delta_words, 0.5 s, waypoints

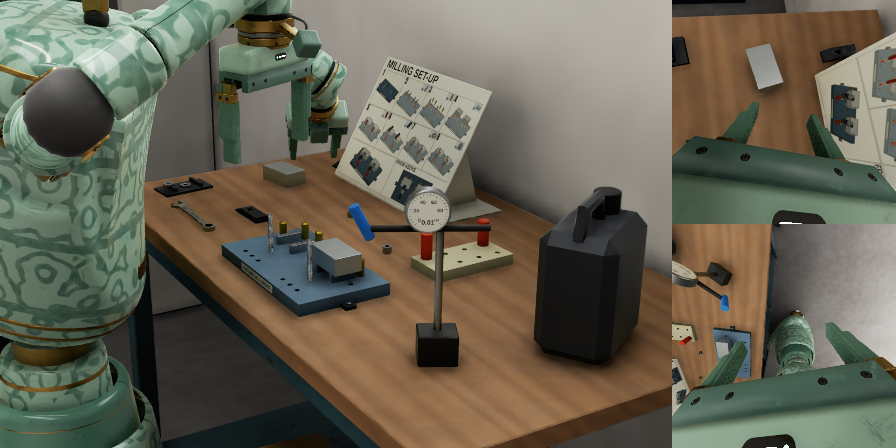R -85 383 1298, -1 100 1, -63 0 -77, 110. L -47 627 2056, -9 83 55, 99 1 15, 68. Base. Camera 716, 0 35 94, 100 1 0

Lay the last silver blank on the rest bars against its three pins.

R right 0 L left 55 down 30 away 72 ccw 30 tipleft 1 B500500500
